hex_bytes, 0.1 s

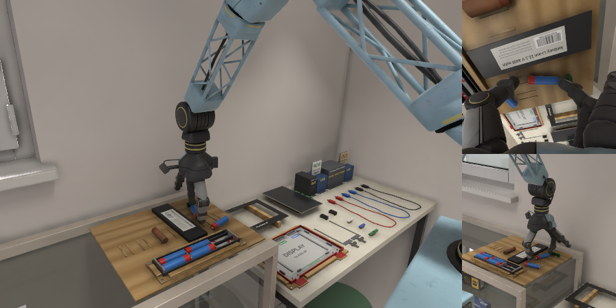R -98 433 820, -1 100 3, -36 -3 93, 78, tips 0 -52 176, 30 125 157, 0 50 178, -30 125 157. Camera 465, 0 31 95, 100 -1 0

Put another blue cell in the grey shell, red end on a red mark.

8028088138008008007D7800800800800800800800800800800800800
